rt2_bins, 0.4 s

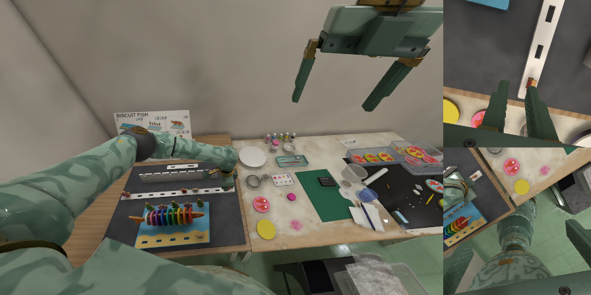R 398 -105 594, 0 0 -100, 0 -100 0, 110. L 451 97 103, 0 1 -100, 94 34 0, 21. Base. Camera 105 21 722, 67 18 -71, 26 -96 0

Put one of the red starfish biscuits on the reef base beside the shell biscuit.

0 128 128 128 128 128 128 0 149 123 113 126 129 128 207 128 128 128
